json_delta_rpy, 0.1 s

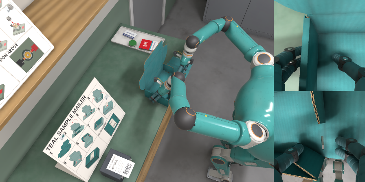R 513 -112 35, 12 25 -96, -13 -96 -26, 59, tips 0 -39 146, 12 38 147, -12 38 147. L 599 95 25, 50 7 -86, -13 -98 -16, 48, tips 0 33 145, 12 -33 147, -12 -33 147. Base. Camera 338 827 1199, 26 -51 -82, -91 -41 -4

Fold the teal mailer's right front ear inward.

{"right": {"position": {"x": -4.0, "y": 2.6, "z": -0.1}, "rotation": {"roll": 0.3, "pitch": 0.7, "yaw": 0.1}, "grip": 0.48}, "left": {"grip": 0.46}}
